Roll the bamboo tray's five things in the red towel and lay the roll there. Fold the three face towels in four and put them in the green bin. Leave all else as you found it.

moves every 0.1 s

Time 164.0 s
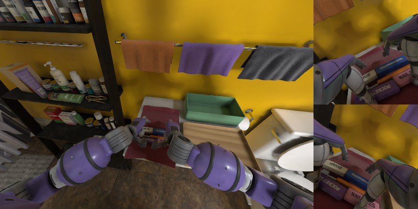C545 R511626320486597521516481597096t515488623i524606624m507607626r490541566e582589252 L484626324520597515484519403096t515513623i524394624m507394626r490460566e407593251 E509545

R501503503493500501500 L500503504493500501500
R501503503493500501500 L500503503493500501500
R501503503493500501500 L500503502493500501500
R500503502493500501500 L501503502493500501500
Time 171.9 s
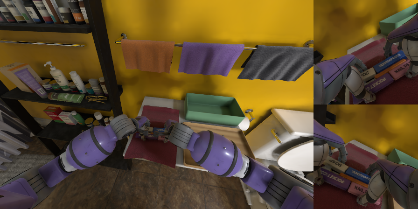C545 R512629321483598503516500599064t515507624i524586625m506586625r490540566e581587256 L484629326517598497484500401064t516498624i524418625m507418625r490459558e411592259 E509545

Rt500504500 Lt499493500i500495500m500495500r500500507
R500501500 Lt499492500
Rt500504500i500499500m500498499 Lt500492500i500498500m500498500r500500505
Lr500500502
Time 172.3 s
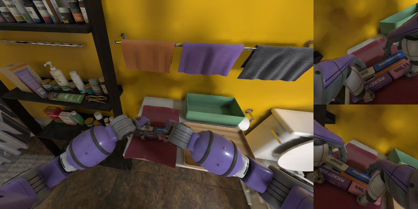C545 R513628318483598503517500599064t515508624i524586625m506587625r490540566e582586252 L485628322517598497483500401066t514493624i524412625m507412625r490460566e411592256 E509545

Lt501493500m499501500
Ri500498500m500497500 Li500501500m499502500
Li500502500m499503500
Li499503500m500504500
Rt500504500 Lt501494500
Ri500498500m501497500 Li499504500m500505500
Li500504500
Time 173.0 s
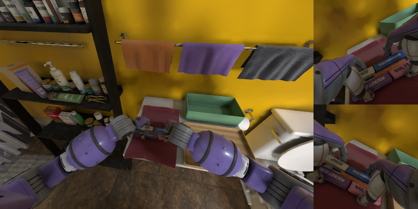C545 R512629321483598503516500599063t515508624i524586625m506586625r490540566e581587256 L484629326517598497484500401065t514492624i523412625m506412625r490460566e411592259 E509545

Ri500497500m500496500 Li500504500m500505500
Lt501493500i500505500m500506500
hold
Lt502493500m500506500
Lt502492500
Rm500496500 Li500505500m500506500
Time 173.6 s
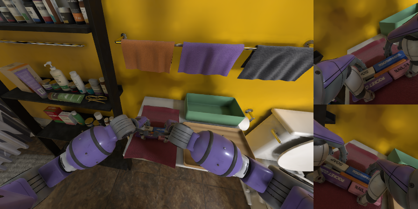C545 R512629321483598503516500599063t515508624i524585625m506586625r490540566e581587256 L484629326517598497484500401064t515493624i524414625m507413626r490460566e411592259 E509545

Rt500505500
Rt500503500i500499500m500498500 Lt501494500i499502500m499504499
Rt500498501i500504500m500503500 Lt501498500i499498500m499500499
Rt500497501i500506500m500504500 Li499497500m499499499
Rt500497500m500505500 Lt501499501i500496500m500498500
Rt500497500 Lt501500501i500497500m500498500
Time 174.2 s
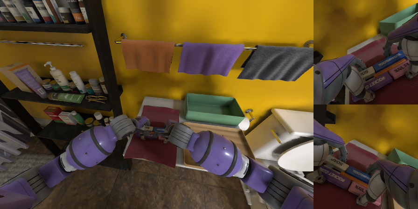C545 R513628317483598503517500599070t515505625i524591625m507589625r490540566e582586252 L485628322517598497483500401067t515494624i523411625m506412625r490460566e411592256 E509545

Lm500498500
Rt500498500 Lt501501500m500498500
Lt500502500
hold
Lt499502499m500499500
Lt499502499
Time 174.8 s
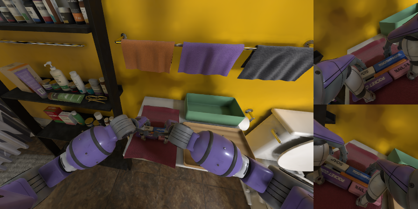C545 R512629321483598503516500599074t515502625i524591625m507591625r490540566e581587256 L484629326517598497484500401072t515496625i523409625m506409625r490460566e411592259 E509545

hold
hold
R500498500i500498500m500498500 L500498500t500497500i500502500m500502500
R500495500t500505500i500493500m500493500 L500496500t500491500i500507500m500508500
R500491500t500510500i500488500m500488500 L500491500t500487500i500512500m500512500
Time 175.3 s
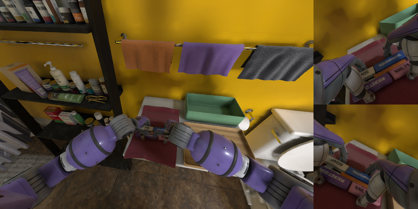C545 R512628321483598503516500599070t515503625i524589625m507588625r490540566e581586256 L484628326517598497484500401067t515495624i523412625m506412625r490460566e411592259 E509545

R500488499i500488500m500488500 L500488499t500493500i500512500m500508500
R500486497502500499500t500497500m500501500 L499485498502500500500t500496500i501500500m500501500
R501486494504500498500t500502500i500501500m500500499 L497485495504500501500t500493500i500498500m500499500r500500498
R502488490506500497500t500508500i500499500m500497499r500500498 L494488492507500501500t500494500i500497500r500500497e488495492
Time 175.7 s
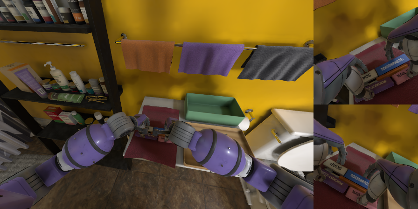C545 R512623320484599506516497599060t515506625i524578625m507583625r490540566e582586257 L483623325517599500484503401057t515489624i524417625m506416625r490460566e409591259 E509545

R502490486509500496500t501510499m500494499r500500497 L492491488510500501500t500491500i499505500m500505500r500500497
R502494482512500495500t501509499i500496499m500495499r500500497 L490494484513500501500t500499500i500502500m500502500r500500502
R503497480514500495500t500500499i500496500m500498501r500500502 L488496482515500501500t500496500i500507500m500507500
R503498479514501495500t499503500i500495500m500496501 L488497481515499501500t500497500i500510500m500510500
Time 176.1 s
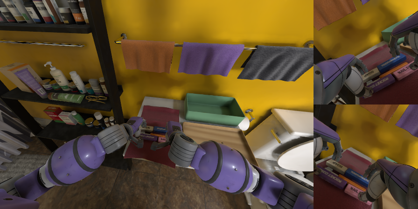C545 R513620315490598519516482597045t516517624i524576625m507577624r490540563e584588252 L480620320516598515484517403049t515483624i523420625m506419625r490460565e402590250 E509545

R503499478514501494500t499504501e503507486 L488499481515499500500i500505500m500507500
R502501477513501494500i500496500m500495500 L489501479514499500500t500497500i500505500m500505500
R500503475512501495500t500504500m500496500 L489503477514499501500t500497500m500503500
R500505473511501496500i500499500m500499500 L489505476513499501500t500497500e491494463
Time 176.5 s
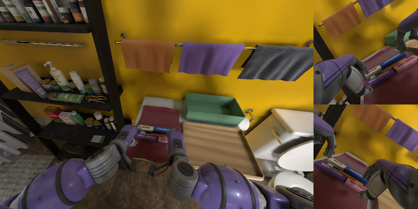C545 R514619305498592540515460591036t515520625i524571625m506572625r490540566e585591245 L474619311515591538485540409035t515479624i523429626m506429625r490460566e397588235 E509545

R500507473511501496500t501507498i500497499m500497499r500500499 L489507475512498501500t500497500i500502500r500500499e493493464
R499508473510502496500t500501500i500499500m500499500r500499500 L490509474511498501500t500499500i500501500
R498508472510502496500t500504499i500498500m500497499r500500499e495509483 L490509473510498501500t500499500
R498509471510502496500t500507499i499497500m500496499r500500497e495509484 L489509473510499501500
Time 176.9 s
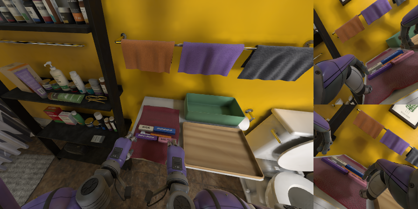C545 R514622295503585552514448584031t515524624i524569625m506570625r490540566e584595237 L470622302513585551487552416032t515477624i523430626m506430625r490460566e394585219 E509545

R499509472510501496500t500499500i500501500m500501500r500500501 L490509474511499500500r500500501
R499509476508501497500m500502501 L492510478510498500500
R499510480507501497500r500500502 L493510481508498501500
R499511487505501498500t500498501 L495511488505499501500
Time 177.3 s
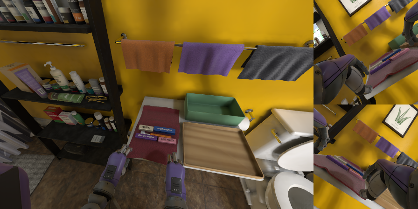C545 R515625280510576564513435575031t515524624i524570625m506570625r490540566e582598226 L467625288511576564487565425031t515477624i523430626m506430625r490460566e395581204 E509545

R499512492503501499500 L497512493503500500500
R500512497 L499512498502500500500
R501512501 L500511501
R501511503500500499500e499500504 L500510503
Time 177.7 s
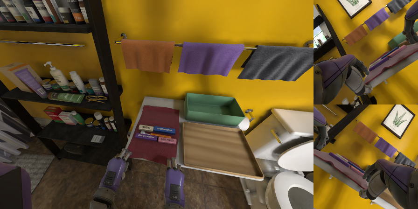C545 R514630282510574566512433573032t515523625i524570625m506570625r490540566e581600228 L465630290511574566488567427031t515477624i523430626m506430625r490460566e396582206 E509545

R500509504 L500509503
R500507503500500500500 L500507503
R501505503 L501505503
R501503502
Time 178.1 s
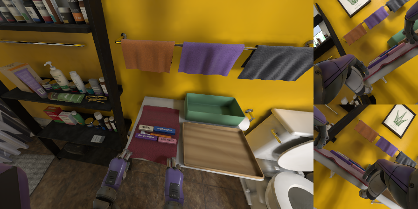C545 R514633283511574566512433573032t515523625i524570625m506570625r490540566e580600229 L465633291511574566488567427031t515477624i523430626m506430625r490460566e397584207 E509545

R500502501 L500502501
hold
hold
hold
R500500501t500506500i500496500m500495500 Lt500495500i500506500m500505500
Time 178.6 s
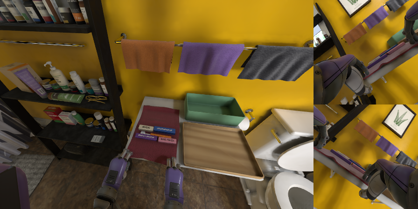C545 R514634283511574566512433573032t515523625i524570625m506570625r490540566e580600229 L465634292511574566488567427031t515477624i523430626m506430625r490460566e398584207 E509545

R500499501 L500499501
R500498502t500506500i500496500m500495500 Li500506500m500505500
R500499502t500505500i500496500m500494500 L500499502t500496500i500507499m500506499
R501498502t500505500i500496500m500494500 L501499502t500496500i500507499m500506499
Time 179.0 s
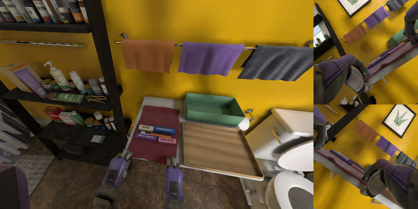C545 R514633284511574566512433573019t515531625i524565625m506565626r490540566e580600229 L465633292511574566488567427019t515471624i524436626m506436625r490460566e397584207 E509545

R501498502t500505500i500496501m500494500 L501499502i500507499m500506499
R500498502t500505500i500495500m500493499 L500499501t500496500i500506500m500505500
R500499502t500505500i500494500m500493499 L500499501t500496500i500506500m500505500
R500498503t500505500i500493500m500493499 L500499502t500496500i500507500m500505500
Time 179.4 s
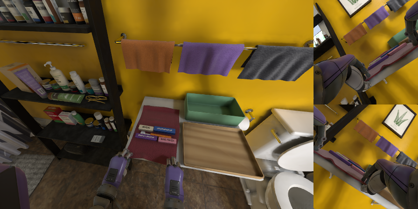C545 R514632285511574566512433573008t515537625i524559626m507559626r490540566e580599230 L466632293511574566488567427010t516466624i524441626m506440626r490460566e397584207 E509545

Rt500505500i500494500m500493499 L501499502t499496500i499508499m500506499
R501499502t500505499i500493499m500493499 Lt499496500i499508499m500506499
Rt500507499i500492499m499493499 L500500501t500496500i499505499m500506500
R500500501t500504499i499492499m499498499 Lt500495500i499503499m500506500
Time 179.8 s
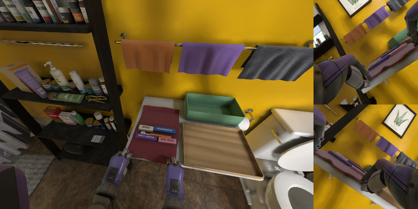C545 R515631281511574566512433573003t515537626i525554627m507556627r490540566e581598226 L466631290511574566487567427002t515463625i524446627m506445626r490460566e397583205 E509545

Lt500494500m500506499
Rt500510497m500493497r500500499 Lt500498500
Rt500513496i498494498m500492497r500500497 Lt501492497i499508498m499506497r500500499
Lt501490496i499509497m499507496r500500497
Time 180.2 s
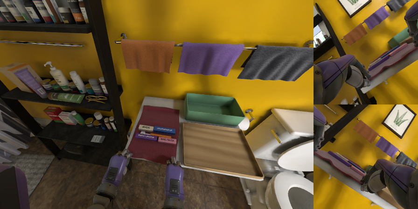C545 R515631282511574566512433573002t515537626i524552626m507555626r490540564e581598226 L466630290511574566487567427001t515462625i524446626m506446627r490460566e397583205 E509545

Rr500500497
Rr500501498 Li498507498r500500497
Rr500501498 Lr500500497
R501501501 L501502500r500499498
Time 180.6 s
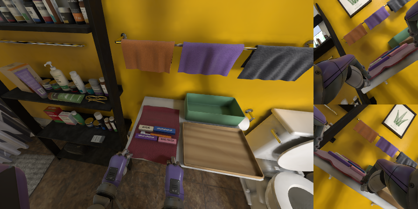C545 R515631282511574566512433573002t515537626i524552626m507555626r490541561e581598226 L466630290511574566487567427000t515462625i524448626m506447626r490460562e397583205 E509545

R501500501 L501501501r500499498
R501498502r500500499 L501499501
R501495503499500500500 L500496502499500500500
R501491504 L500492503
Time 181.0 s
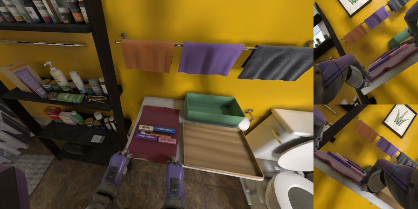C545 R515629282511575565512434574001t515537626i524551626m507555626r490541560e581598226 L467629290511575566488567426000t515462625i524448626m506448626r490459560e397583205 E509545

R501488505498500500500m499493497 L501488505498500500500t501488497i498506498m499506498
R501486506498500501500t501515496i498495498e503496508 L501486507497500501500t501487496i498507497m499507497r500500499
R501484509497500501500t501516495i498494498m499492497r500501499 L501484509497500501500t502486496
R501484511496500500500t501518494i498493497m499491496r500501498 L502484511496500501500t502485495i498508497m500508496r500499498
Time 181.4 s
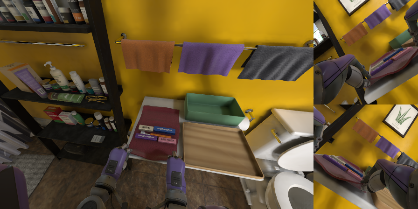C545 R515624289510577563512437576001t515537626i523551626m507555627r490542560e583597233 L466624297510577563488563424000t514462625i524448626m506448626r490459560e396583209 E509545

R502484512495500500500t501519494r500501498 L502484513495500501500t502484495r500499498
R502485514494500501500t501520493i498492497m499490495r500501498 L502485515494500501500t502483494i497509497m500509496r500499498
R503486517494500502500t502521493r500501498 L502486516494500501500r500499498
R503488518493500501500 L503488517493500501500e497503527
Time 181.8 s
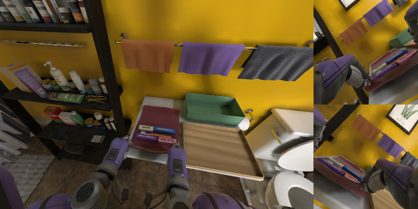C545 R516618295509583556513444582001t515537626i523550626m508554627r490543557e584596237 L467618303509583556487556418000t515462625i523449626m507448626r490457557e395584216 E509545

R503488519492500501500r500500499 L503489518492500501500t502482494i498509497m498509496
R503490518492500501500i498492497r500500499e501492517 L503490519491500501500r500500499
R503491519491500502500 L503491519490500501500
R503493519490500502500m498490495 L503493519490500502500m499509495
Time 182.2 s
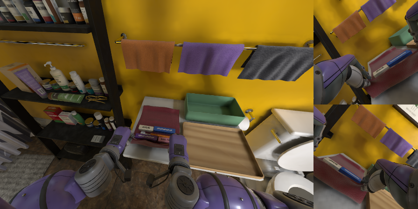C545 R517614303507589545514455588000t515537626i523550626m508554627r490543556e584592243 L469614310507589544486545412000t514462625i524449626m506449626r490457556e395586229 E509545

R503495520488500502500 L503495520489500502500
R503497520488500502500 L504497520488500502500
R503499519488500502500 L504499519487500502500
R503500518487500502500 L503500518487500502500
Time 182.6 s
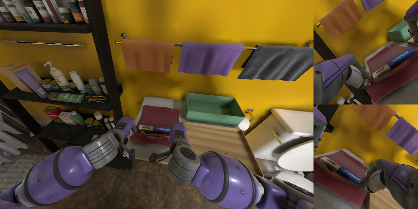C545 R518614310505596528515472595000t515537626i523550625m507554627r490543556e584590249 L470614318504596528485528405000t514462625i524449626m506449626r490457556e398588243 E509545

R503501518487500502500e498490516 L502501518487500502500
R503502517488500502500 L503502517487500502500
R503503516488500502500 L503504515487500502500
R503505515487500502500 L502505514487500502500
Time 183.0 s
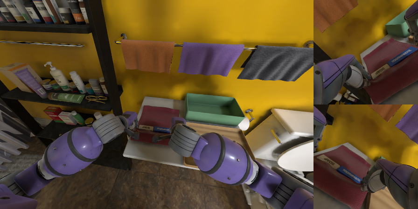C545 R520615312502600509517490598000t515536626i523550625m507554626r490543556e583586251 L472615321501600509483509402000t514462625i524449626m506449626r490457556e404588252 E509545

R502506514487500502500 L502506514488500502500
R501506513488500502500 L502506514489500502500
R502506512489500502500 L502506512489500501500
R502506511490500502500 L502505511489500501500
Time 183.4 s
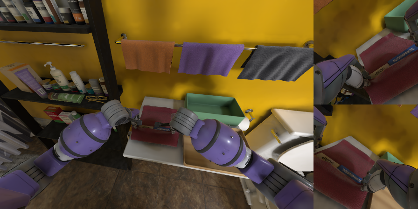C545 R520617321499600494516506599000t515536626i523550625m507553626r490543556e579585260 L472618329499600494484494401000t514462625i524449626m506449626r490457556e410589264 E509545

R502506511491500502500 L502506511490500502500
R502506510491500502500 L502506511491500502500
R502506510492500501500 L501506510492500501500
R502506509492500501500 L501505509492500501500
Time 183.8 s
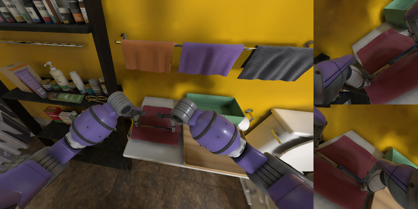C545 R521620325497598479516521596000t515536626i523550625m507553626r490543556e577583264 L472621333497598479484479404000t514462625i524449626m506449626r490457556e415588270 E509545

R501505509492500501500 L501505508492500501500
R501504509493500501500 L502505509493500501500
R502504508494500501500 L501505508494500501500
R501504507494500501500 L501504508494500501500
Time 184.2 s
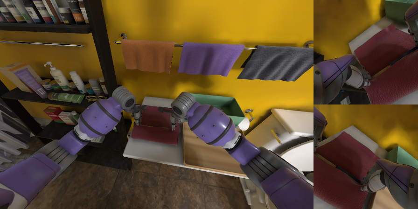C545 R521622328495595469515531594000t515536626i523550625m507553626r490543556e574582267 L473622336495595469485468406000t514462625i524450626m506449626r490457556e420587275 E509545

R501503506495500501500 L501503506495500501500
R501503505496500501500 L501502505496500501500
R501502504497500501500 L501502503497500501500
R500501502498500500500 L501501503
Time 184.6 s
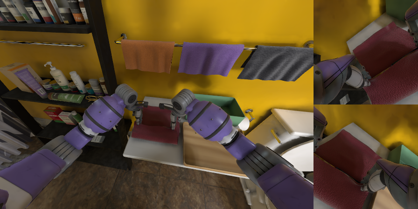C545 R523622326494593464515537592000t515536626i523550625m507553626r490543556e572580265 L474623334494593464484463408000t514462625i524450626m506449626r490457556e423585275 E509545

R500501501e501497503
L500501500500500500500
hold
L499500500
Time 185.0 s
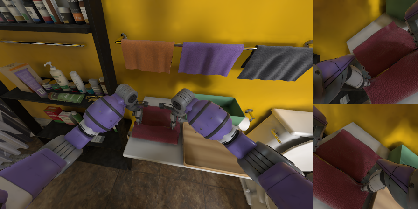C545 R522623330494593463515537592000t515536626i523549625m507553626r490543556e572579270 L473623338494593463485463408000t514462625i524450626m506449626r490457556e423586279 E509545

hold
R500500501 L500500501
R501500502 L501501502
R501501504 L501501504
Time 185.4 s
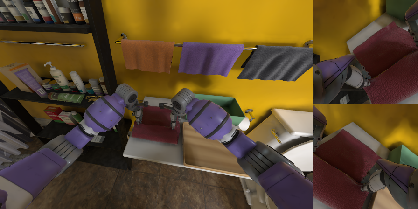C545 R523622326494593463516537592000t515536626i523549625m507553626r490543556e572579266 L474623335494593463484463409000t514462625i524450626m506449626r490457556e424585276 E509545

R501502505 L501501505
R500501505 L501501506
R501501505 L501501505
R501501504 L501501504
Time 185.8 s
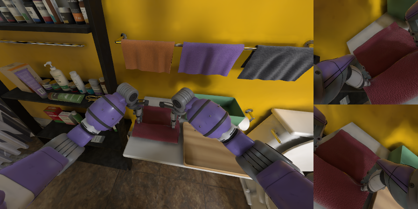C545 R522624333494593463515537592000t515536626i523549625m507553626r490543556e571579271 L473624340494593463485463408000t514462625i524450626m506449626r490457556e424585280 E509545

R500501503 L500501503
hold
R500500501
L500500500
Le498497502
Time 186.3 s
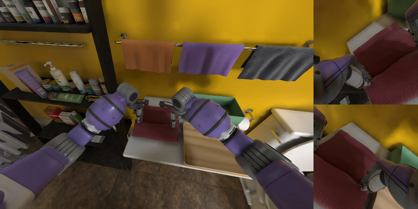C545 R523623329494593463516537592000t515536626i523550625m507553626r490543556e571578267 L475623337494593463484463409000t514462625i524450626m506449626r490457556e425584277 E509545

hold
hold
hold
R500500500501500500500i499494498 L500500501501500500500
R500499501503500500500t501513495i501503500m499498497r500499502 L500500501503500499500t502490496i500501499m500501497r500501502
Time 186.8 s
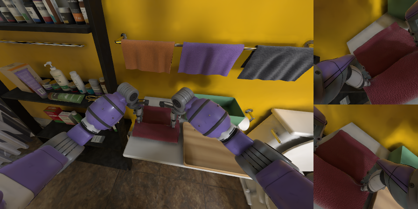C545 R523623329494593464516537592000t515536626i523550626m507553626r490543556e571578267 L475623338494593464484463408000t514462625i524450626m506449626r490457556e425584278 E509545

R500499502505500499500t500496498i501513501m500511499r500499505 L500500502505500499500t501506499i501487501m500487499r500501505
R500499502506500499500t500483499i500521500m500518499r500498509 L501499502506500499500t501518499i500478500m500484499r500504507
R500500502507500499500t500481499i500521498m500519500r500498507 L501499503507500499500t500521500m500480500r500502507
R501500502507500499500i500514499r500499505 L500499503507500499500t500514500i499487499r500501505
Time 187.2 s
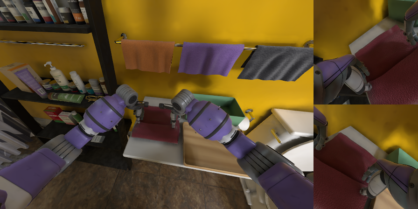C545 R522624334495596472515529595030t515524625i524569626m506570625r490541564e572580270 L474624342495596472485471405029t515476624i524431626m507432625r490460563e422586279 E509545

R501500502507500499500t500495499 L500499502507500499500m500493500r500499503
R500499502507500499500t500499500 L500499502507500499500t500501500
R500499502507500499500 L501500502507500499500r500500501
R501500502507500499500 L500500503507500499500
